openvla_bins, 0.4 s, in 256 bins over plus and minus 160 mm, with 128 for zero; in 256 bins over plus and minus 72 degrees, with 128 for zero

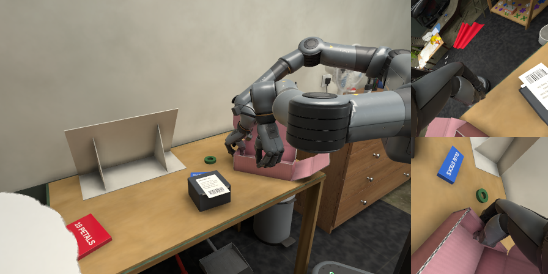R 144 77 1128, 32 76 56, -89 4 45, 4, tips 16 33 123, 24 53 123, 6 53 124, -14 43 56. L 178 84 825, -12 72 68, -41 -66 63, 0, tips 17 -40 123, 24 -51 124, 6 -50 124, -13 -51 121. Base. Camera 592, -3 -91 -41

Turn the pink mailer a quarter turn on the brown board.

129 140 101 126 96 114 0 128 128 128 128 128 128 128 128 128 128 128 128 128 128 128 128 128 128 0 128 128 128 128 128 128 128 128 128 128 128 128 128 128 128
